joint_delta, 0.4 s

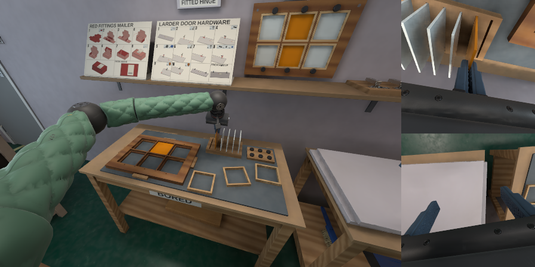R joints -58 85 81 126 101 -109 33, 485 -560 286, 0 0 -100, 0 100 0, 110. L joints 90 27 -89 96 72 -81 61, 858 -13 137, 34 -5 -94, 17 99 0, 3. Torso joints 445. Base. Head 6 32. Camera 149 5 566, 84 9 -54, 10 -99 0

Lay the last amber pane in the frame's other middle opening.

R500500500501499501501500 L498573527566520515522497 T501 B500500500
